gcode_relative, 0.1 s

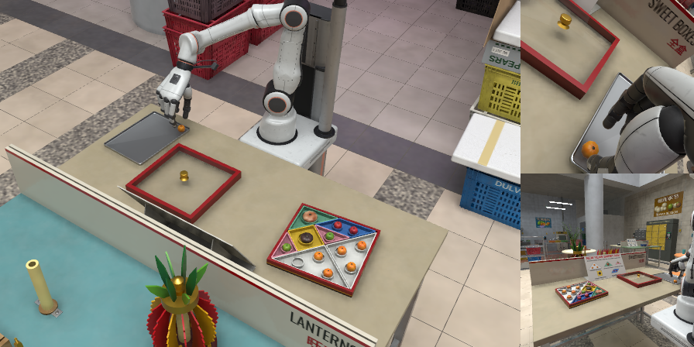R 341 -274 68, 1 1 -100, 100 6 1, 27, tips 21 32 177, 21 100 178, 9 62 105, -14 57 94, -31 56 84. Base. Camera 1650 962 1348, -63 -41 -66, -56 83 2

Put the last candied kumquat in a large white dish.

G91 G1 X-0.2 Y-0.8 Z-0.4
